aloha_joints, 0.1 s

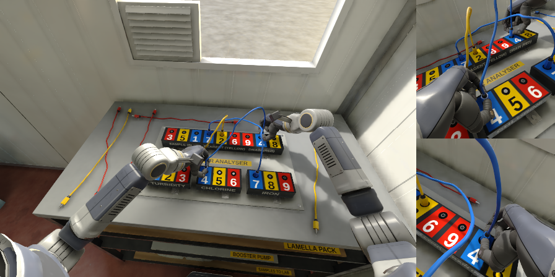R joints 34 52 -53 70 53 -61 11, 640 -155 854, -1 34 -94, 98 17 5, 2, tips 17 34 106, 19 58 109, 7 45 62, -10 43 55, -22 42 50. L joints 55 35 -82 112 35 -65 40, 459 46 853, -3 -43 -90, -98 17 -5, 2, tips 19 -35 107, 18 -58 109, 6 -45 63, -10 -43 56, -22 -42 51. Torso joints 527. Base. Camera 109 8 1388, 68 6 -73, 9 -100 0
[0.952, 0.617, -1.437, 1.947, 0.609, -1.143, 0.706, 0.02, 0.019, -0.035, 0.107, 0.018, -0.058, 0.109, 0.006, -0.045, 0.063, -0.010, -0.043, 0.056, -0.022, -0.042, 0.051, 0.602, 0.904, -0.931, 1.224, 0.928, -1.065, 0.194, 0.02, 0.017, 0.034, 0.106, 0.019, 0.058, 0.109, 0.007, 0.045, 0.062, -0.010, 0.043, 0.055, -0.022, 0.042, 0.050, 0.527, 0.000, 0.000, 0.000]

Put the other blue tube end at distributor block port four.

[0.946, 0.617, -1.438, 1.938, 0.611, -1.142, 0.706, 0.00, 0.022, -0.062, 0.085, 0.025, -0.029, 0.086, 0.006, -0.045, 0.063, -0.010, -0.042, 0.056, -0.021, -0.041, 0.051, 0.597, 0.898, -0.935, 1.206, 0.926, -1.057, 0.185, 0.00, 0.020, 0.059, 0.088, 0.025, 0.030, 0.085, 0.007, 0.045, 0.062, -0.010, 0.044, 0.055, -0.022, 0.042, 0.050, 0.526, 0.000, 0.000, 0.000]
